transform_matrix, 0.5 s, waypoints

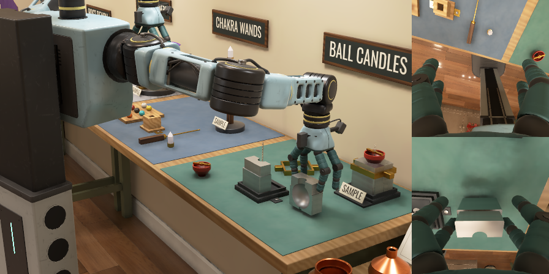R 351 -495 78, 0 -1 -100, -20 -98 0, 88, tips 18 -52 131, 19 52 131, -19 39 131, -19 -42 131. L 385 108 295, 0 0 -100, 0 -100 0, 112, tips 19 66 131, 19 -66 131, -19 -66 131, -19 66 131. Camera -776 -1222 643, 68 65 -33, 69 -73 -1
right matrix: 0.979 -0.204 0.001 0.351 -0.204 -0.979 -0.005 -0.495 0.002 0.005 -1.000 0.078; gripper: 0.088; thumb: 0.018 -0.052 0.131; index: 0.019 0.052 0.131; middle: -0.019 0.039 0.131; ring: -0.019 -0.042 0.131
left matrix: 1.000 0.000 -0.002 0.385 0.000 -1.000 0.003 0.108 -0.002 -0.003 -1.000 0.295; gripper: 0.112; thumb: 0.019 0.066 0.131; index: 0.019 -0.066 0.131; middle: -0.019 -0.066 0.131; ring: -0.019 0.066 0.131

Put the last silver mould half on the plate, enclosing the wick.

right matrix: 0.968 -0.251 0.000 0.400 -0.251 -0.968 0.000 -0.395 0.000 0.000 -1.000 0.108; gripper: 0.087; thumb: 0.018 -0.053 0.131; middle: -0.019 0.025 0.130; ring: -0.019 -0.029 0.130
left matrix: 1.000 0.000 -0.001 0.385 0.000 -1.000 0.001 0.109 -0.001 -0.001 -1.000 0.295
